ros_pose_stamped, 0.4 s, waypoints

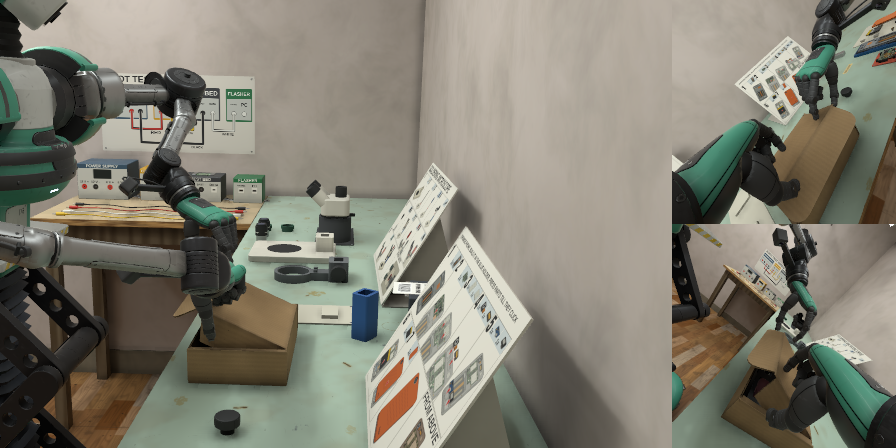R 387 -107 893, 2 42 -91, -3 91 42, 40, tips 15 9 124, 15 85 125, 7 44 75, -10 40 66, -22 39 60. L 362 44 928, 19 -16 -97, -81 53 -25, 29, tips 15 -16 124, 15 -77 125, 6 -44 74, -10 -41 65, -22 -40 59. Base. Camera 578 -1172 1285, 0 98 -22, 100 0 2
right_pose: {position: {x: 0.3867, y: -0.1070, z: 0.8929}, orientation: {x: -0.012, y: 0.977, z: 0.214, w: 0.014}}
right_gripper: {position: 0.0398}
right_thumb: {thumb_x: 0.0150, thumb_y: 0.0094, thumb_z: 0.1241}
right_index: {index_x: 0.0147, index_y: 0.0846, index_z: 0.1250}
right_middle: {middle_x: 0.0066, middle_y: 0.0439, middle_z: 0.0745}
right_ring: {ring_x: -0.0096, ring_y: 0.0400, ring_z: 0.0658}
right_little: {little_x: -0.0216, little_y: 0.0395, little_z: 0.0596}
left_pose: {position: {x: 0.3620, y: 0.0435, z: 0.9281}, orientation: {x: -0.472, y: 0.873, z: -0.118, w: 0.045}}
left_gripper: {position: 0.0294}
left_thumb: {thumb_x: 0.0150, thumb_y: -0.0162, thumb_z: 0.1241}
left_index: {index_x: 0.0150, index_y: -0.0774, index_z: 0.1250}
left_middle: {middle_x: 0.0065, middle_y: -0.0437, middle_z: 0.0738}
left_ring: {ring_x: -0.0095, ring_y: -0.0407, ring_z: 0.0654}
left_little: {little_x: -0.0215, little_y: -0.0396, little_z: 0.0590}
base: {forward: 0.0000, left: 0.0000, turn_left: 0.000}

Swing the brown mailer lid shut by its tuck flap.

right_pose: {position: {x: 0.3866, y: -0.1070, z: 0.8925}, orientation: {x: -0.013, y: 0.977, z: 0.213, w: 0.014}}
right_gripper: {position: 0.0397}
right_thumb: {thumb_x: 0.0149, thumb_y: 0.0095, thumb_z: 0.1241}
right_index: {index_x: 0.0153, index_y: 0.0835, index_z: 0.1251}
right_middle: {middle_x: 0.0066, middle_y: 0.0439, middle_z: 0.0746}
right_ring: {ring_x: -0.0096, ring_y: 0.0399, ring_z: 0.0657}
right_little: {little_x: -0.0214, little_y: 0.0395, little_z: 0.0597}
left_pose: {position: {x: 0.3570, y: 0.0211, z: 0.9243}, orientation: {x: -0.597, y: 0.796, z: -0.086, w: 0.053}}
left_gripper: {position: 0.0295}
left_thumb: {thumb_x: 0.0152, thumb_y: -0.0161, thumb_z: 0.1241}
left_index: {index_x: 0.0150, index_y: -0.0775, index_z: 0.1250}
left_middle: {middle_x: 0.0065, middle_y: -0.0438, middle_z: 0.0739}
left_ring: {ring_x: -0.0095, ring_y: -0.0407, ring_z: 0.0655}
left_little: {little_x: -0.0214, little_y: -0.0396, little_z: 0.0590}
